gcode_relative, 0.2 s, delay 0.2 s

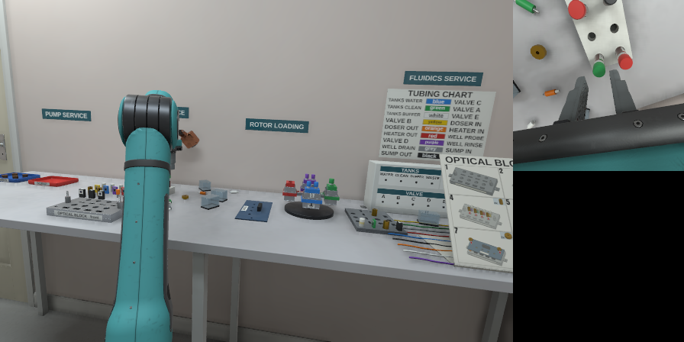R 832 92 124, 0 0 -100, 50 86 0, 30. Base. Camera -320 -126 312, 97 -15 -17, -14 -99 5

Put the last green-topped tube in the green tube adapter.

G91 G1 X0.2 Y-0.1 Z-14.9
